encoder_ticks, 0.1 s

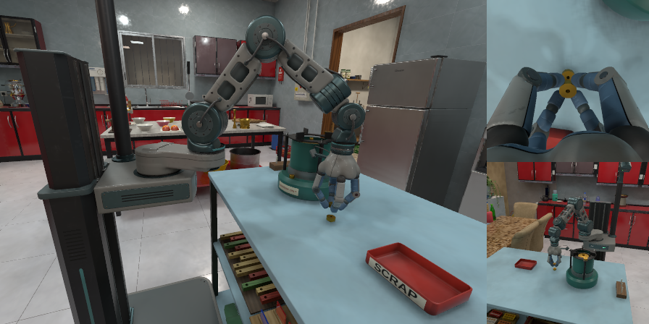R joints 34 -7 30 106 0 45 5, 542 -267 59, -1 0 -100, 85 -53 -1, 21, tips 0 -20 157, 20 0 157, 0 20 157, -20 0 157. Torso joints 579. Base. Camera 72 -758 374, 33 90 -29, 94 -34 2
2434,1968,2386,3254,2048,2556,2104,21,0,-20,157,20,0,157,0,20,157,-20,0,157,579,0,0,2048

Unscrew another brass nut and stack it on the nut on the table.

2433,1966,2383,3264,2049,2543,2103,6,0,-15,155,11,-1,153,1,11,153,-12,-1,154,579,0,0,2048
